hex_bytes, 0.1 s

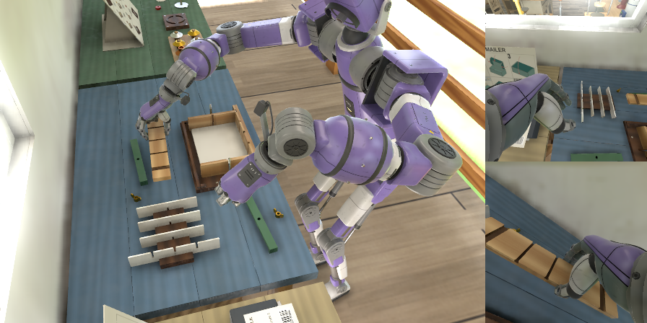R -284 859 1041, 0 100 0, -97 0 -23, 47, tips 15 16 124, 23 78 125, 6 78 125, -10 36 64. L -17 644 602, -7 85 52, 77 -28 57, 29, tips 15 -25 125, 24 -69 126, 6 -69 126, -10 -41 66. Base. Camera 946, 0 69 73, 100 0 0

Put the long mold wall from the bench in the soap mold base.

7FF7FD6EA800800800AA7800800800800800800800800800800800800800800800800800800960800800800800800800800800800800800800800800800
